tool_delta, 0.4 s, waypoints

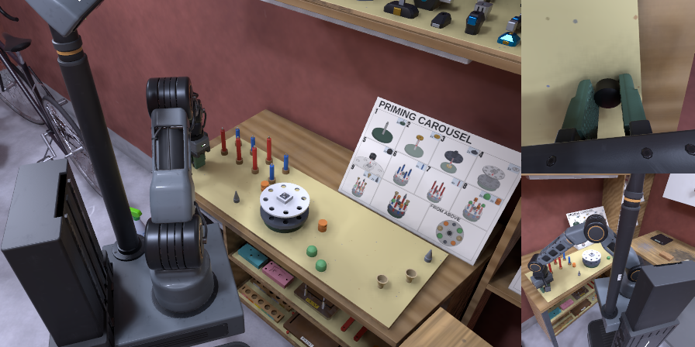R -223 895 1144, 0 100 -1, -72 1 69, 24. Base. Camera 922, -1 64 77, 100 2 0

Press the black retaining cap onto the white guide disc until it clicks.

R499484481500500500487
